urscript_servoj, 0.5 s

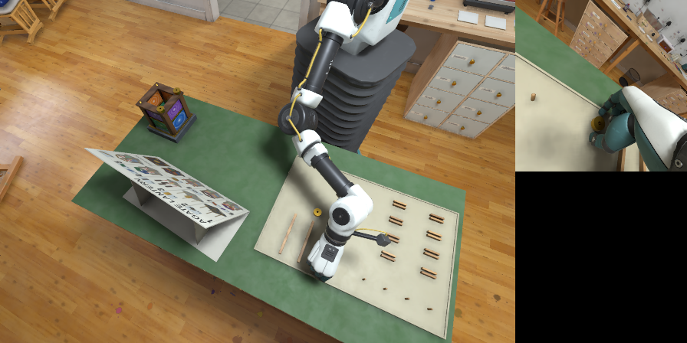R joints 11 45 76 11 -71 65, 423 -636 25, 0 0 -100, 36 -93 0, 22, tips 15 22 125, 15 73 126, 6 44 74, -10 40 66, -21 39 59. Torso joints 352. Base. Camera 389 -828 823, -37 29 -88, 67 74 -4
servoj([0.1919, 0.7875, 1.3214, 0.1983, -1.2370, 1.1281])
rq_move(198)
set_thumb([0.015, 0.022, 0.125])
set_index([0.015, 0.073, 0.126])
set_middle([0.006, 0.044, 0.074])
set_ring([-0.010, 0.040, 0.066])
set_little([-0.021, 0.039, 0.059])
set_torso([0.352])
set_base([0.000, 0.000, 0.0000])

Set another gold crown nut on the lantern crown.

servoj([0.1896, 0.7877, 1.3226, 0.1974, -1.2359, 1.1303])
rq_move(225)
set_thumb([0.015, 0.029, 0.125])
set_index([0.015, 0.068, 0.126])
set_base([0.000, 0.000, 0.0005])
